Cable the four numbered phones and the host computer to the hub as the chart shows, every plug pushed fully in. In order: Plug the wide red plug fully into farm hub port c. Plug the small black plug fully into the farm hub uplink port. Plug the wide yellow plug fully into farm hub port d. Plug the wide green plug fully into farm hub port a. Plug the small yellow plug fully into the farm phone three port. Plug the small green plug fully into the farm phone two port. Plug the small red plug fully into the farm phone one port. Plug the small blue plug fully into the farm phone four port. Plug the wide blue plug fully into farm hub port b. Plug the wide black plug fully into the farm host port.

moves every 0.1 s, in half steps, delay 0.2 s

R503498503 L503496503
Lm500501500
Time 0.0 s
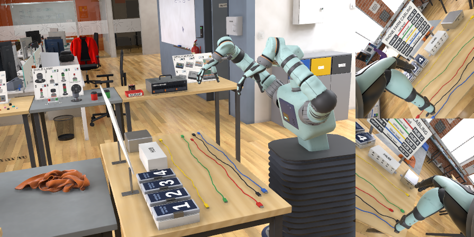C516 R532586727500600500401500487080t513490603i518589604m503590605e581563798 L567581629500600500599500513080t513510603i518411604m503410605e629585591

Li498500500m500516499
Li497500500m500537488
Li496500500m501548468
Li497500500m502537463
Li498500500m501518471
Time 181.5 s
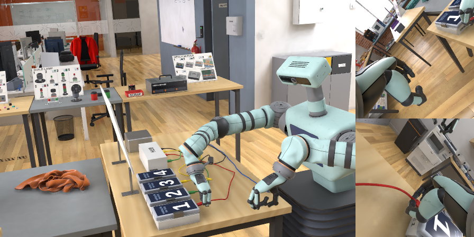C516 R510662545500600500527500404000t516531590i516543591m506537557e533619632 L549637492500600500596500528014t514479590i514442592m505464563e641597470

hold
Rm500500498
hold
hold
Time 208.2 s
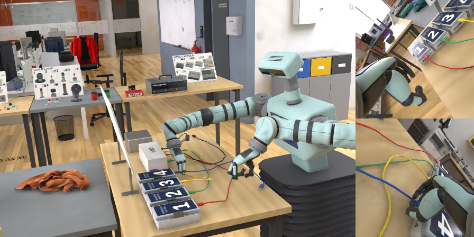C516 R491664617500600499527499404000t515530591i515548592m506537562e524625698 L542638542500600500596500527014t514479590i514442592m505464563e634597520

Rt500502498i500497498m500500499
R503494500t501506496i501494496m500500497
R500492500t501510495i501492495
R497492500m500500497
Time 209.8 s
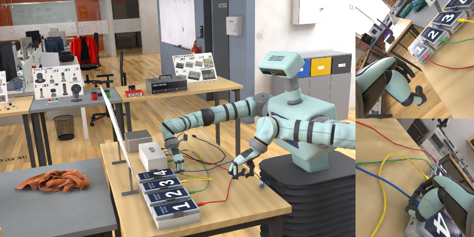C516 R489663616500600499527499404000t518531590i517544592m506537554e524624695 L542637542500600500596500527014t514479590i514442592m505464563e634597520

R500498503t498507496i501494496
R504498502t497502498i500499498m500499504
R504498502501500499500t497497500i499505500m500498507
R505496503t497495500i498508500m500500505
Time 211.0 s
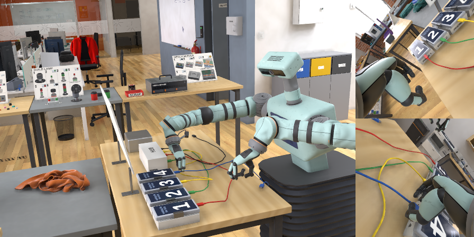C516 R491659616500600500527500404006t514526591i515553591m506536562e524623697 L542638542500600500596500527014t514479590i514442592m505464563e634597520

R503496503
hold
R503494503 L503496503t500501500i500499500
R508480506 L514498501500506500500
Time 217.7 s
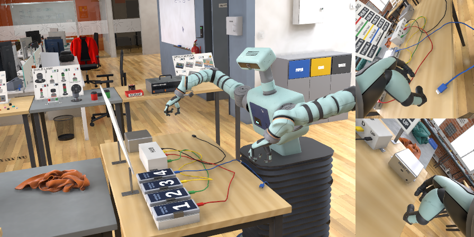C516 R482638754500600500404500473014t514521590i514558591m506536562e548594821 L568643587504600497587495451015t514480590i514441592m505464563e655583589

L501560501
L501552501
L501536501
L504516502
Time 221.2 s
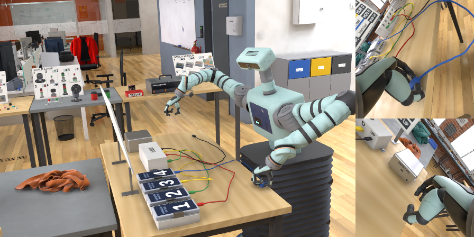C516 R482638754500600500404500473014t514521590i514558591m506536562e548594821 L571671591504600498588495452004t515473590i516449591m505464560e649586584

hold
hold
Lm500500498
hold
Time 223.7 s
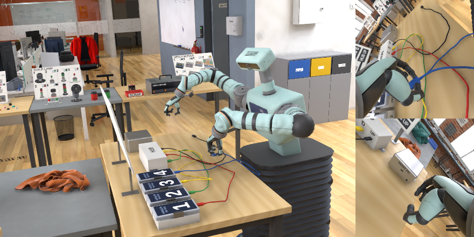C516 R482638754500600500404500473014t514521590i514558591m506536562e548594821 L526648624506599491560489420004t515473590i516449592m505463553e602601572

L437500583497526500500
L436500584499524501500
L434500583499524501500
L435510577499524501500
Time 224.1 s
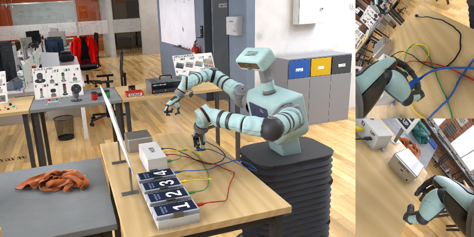C516 R482638754500600500404500473014t514521590i514558591m506536562e548594821 L511648643506599488542487410004t515473590i516449592m505463553e578606581

L435522569499522501500
L444538545499516501500
L455548522500510503500
L470544503
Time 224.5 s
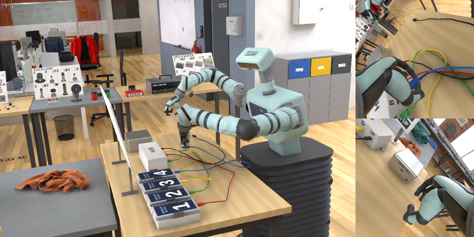C516 R482638754500600500404500473014t514521590i514558591m506536562e548594821 L496652659505599486526485405004t515473590i516449592m505463553e558610597

L483534493i502516489
L493518493
hold
Lt502483491i503517489
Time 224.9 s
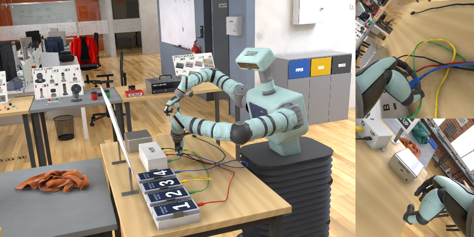C516 R482638754500600500404500473014t514521590i514558591m506536562e549594821 L490661660504599486523486404004t515473590i516449592m505463553e553616604

hold
hold
hold
L503498497
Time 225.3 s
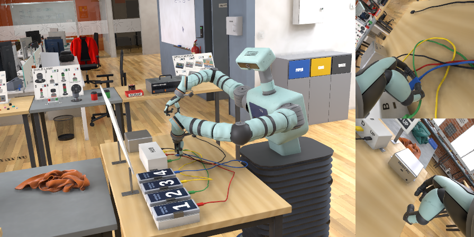C516 R482638754500600500404500473014t514521590i514558591m506536562e549594821 L490661660503599486523486404005t515473590i515449592m505463553e553617604

hold
L503496497
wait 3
L495498497503498500500
L485500495504498499500
L476500492506498500500
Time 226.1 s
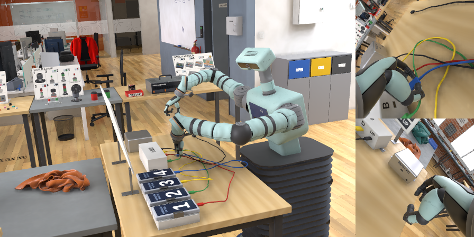C516 R482638754500600500404500473014t514521590i514558591m506536562e549594821 L490661660503599486523486404005t515473591i515449592m505463553e553617604

L469500490506496500500
L471500491504496502500
L476498494
L485496495
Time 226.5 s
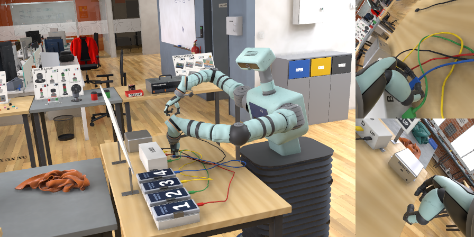C516 R482638754500600500404500473014t514521590i514558591m506536562e548594821 L484662658504599490526489404005t515473591i515449592m505463553e551618607

L490496495
hold
hold
hold
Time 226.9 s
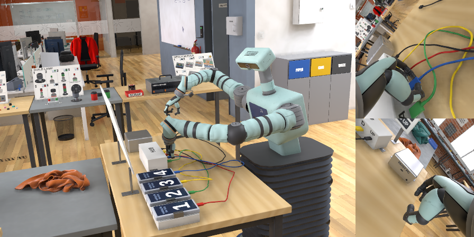C516 R482638754500600500404500473014t514521590i514558591m506536562e549594821 L480662657504600491526490404005t515473591i515449592m505463553e549619610

L500498497
L499498499
L499496499
L499496499503500500500
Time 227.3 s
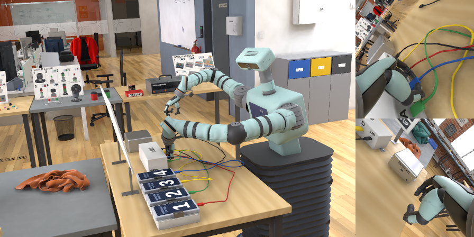C516 R482638754500600500404500473014t514521590i514558591m506536562e549594821 L479662657503600491526490404005t515473591i515449592m505463553e549619611

L499496499
L497496497500500500500
L497496497
L497498497
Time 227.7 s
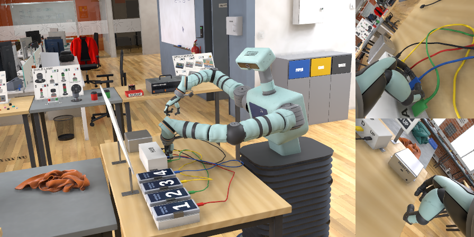C516 R482638754500600500404500473014t514521590i514558591m506536562e549594821 L478662657503600492526491404005t515473591i515449592m505463553e548619612

L497498497
L496498496
L493498495
L492498494
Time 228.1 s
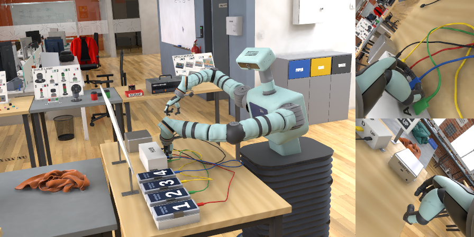C516 R482638754500600500404500473014t514521590i514558591m506536562e548594821 L477662657503600492526491404005t516474591i515450592m505463553e548619613

hold
hold
hold
hold
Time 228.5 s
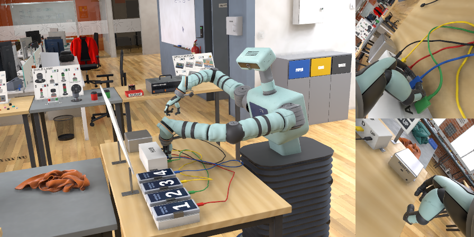C516 R482638754500600500404500473014t514521590i514558591m506536562e548594821 L476662657503600491526491404005t517474591i515450592m505463553e547619614

L500496497
L503496497
L506496500
L510496502
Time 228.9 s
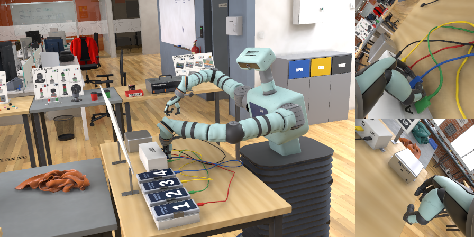C516 R482638754500600500404500473014t514521590i514558591m506536562e548594821 L476662657503600491526491404005t517474591i515450592m505463553e547619614

L513496502
L513496502
L510496502
L507496502e498494504
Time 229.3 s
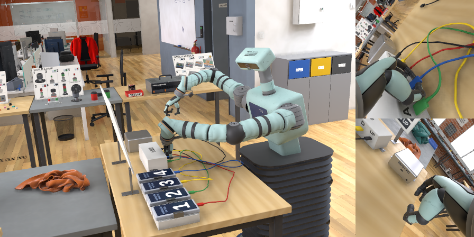C516 R482638754501600500404500473014t514521590i514558591m506536562e548594821 L478662657503600491526491404005t517473591i515450592m505463553e548619612

L506498500
hold
Lt499482490
hold
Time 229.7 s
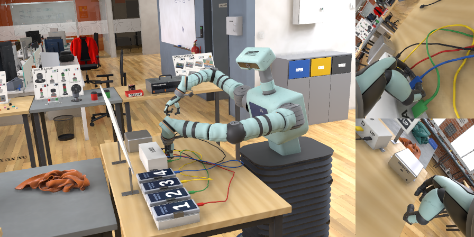C516 R482638754500600500404500473014t514521590i514558591m506536562e549594821 L478662658503600491526491404005t517474591i515450592m505463553e548618612

hold
L500494497500502500500
L499494496503502500500
L499494496
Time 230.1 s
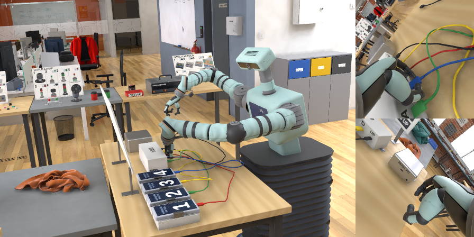C516 R482638754500600500404500473014t514521590i514558591m506536562e549594821 L478662657504600491526491404005t515473591i515449593m505463553e548618611

L499496496
L500496497
L500496497
L497496497
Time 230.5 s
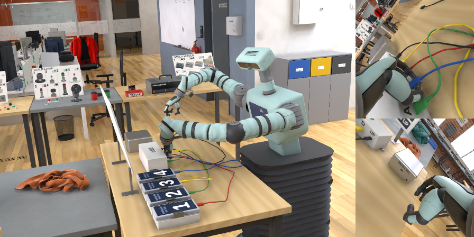C516 R482638754500600500404500473014t514521590i514558591m506536562e549594821 L477662657504600493525492404005t515473591i515449593m505463553e548618612

L497498497
L496498496
L495498494
L493498493500500500500
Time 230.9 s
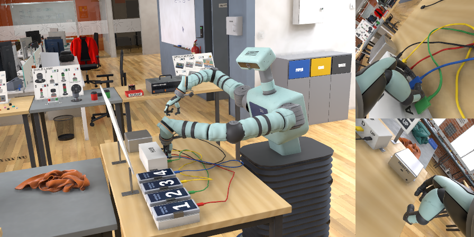C516 R482638754500600500404500473014t514521590i514558591m506536562e549594821 L477661657503600493525492404005t515473591i515449593m505463553e547618614

L492498491
hold
hold
hold
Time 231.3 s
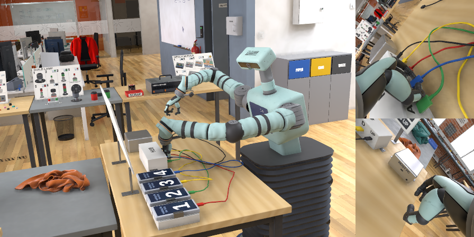C516 R482638754500600500404500473014t514521590i514558591m506536562e548594821 L476662657503600493525492403004t516473591i515449593m505463553e547618615

hold
L500498494
L502498496
L506498497
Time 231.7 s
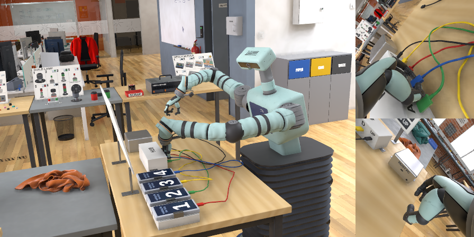C516 R482638754500600500404500473014t514521590i514558591m506536562e548594821 L476662656503600493525492403004t516473591i515449593m505463553e547618615

L510498499
L511498501
L511496503
L511496503
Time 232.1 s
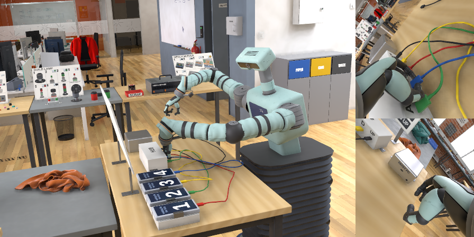C516 R482638754501600500404500473014t514521590i514558591m506536562e548594821 L476662656503600493525492404004t514473591i515449593m505463553e547618614

hold
L506498500
hold
L504496499
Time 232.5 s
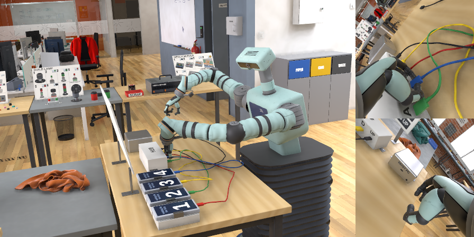C516 R482638754500600500404500473014t514521590i514558591m506536562e549594821 L478662657503600493525492404004t514473591i515449593m505463553e548619612

hold
hold
hold
L503496497503496500500
L502496496504492499500
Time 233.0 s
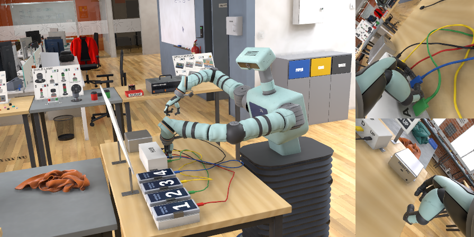C516 R482638754500600500404500473014t514521590i514558591m506536562e549594821 L478662657504600493525492404004t514473590i515449593m505463553e548619612

L500496494504490499500
L500494494506490500500
L502494496506490500500
L501496499504492499500
